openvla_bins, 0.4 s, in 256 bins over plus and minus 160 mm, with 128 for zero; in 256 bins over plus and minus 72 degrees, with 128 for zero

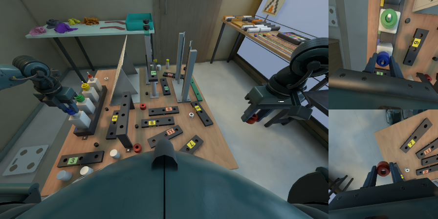R 300 29 390, 0 64 77, -100 0 -1, 35. L -417 1 507, -10 60 79, 99 4 9, 34. Base. Head 0 50. Camera 548, 0 -64 -77

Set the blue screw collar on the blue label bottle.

128 128 128 128 128 128 0 129 131 132 125 133 119 0 128 128 128 128 128
